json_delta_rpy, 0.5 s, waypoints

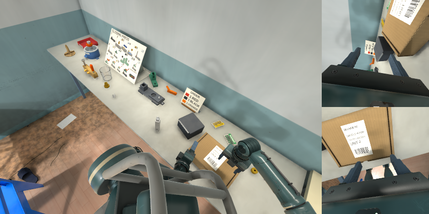R 476 -69 194, 0 0 -100, -1 -100 0, 80. L 412 106 180, 92 25 -30, -31 2 -95, 79. Base. Camera 46 -2 931, 45 45 -78, 74 -67 4

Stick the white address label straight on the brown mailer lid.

{"done": true}
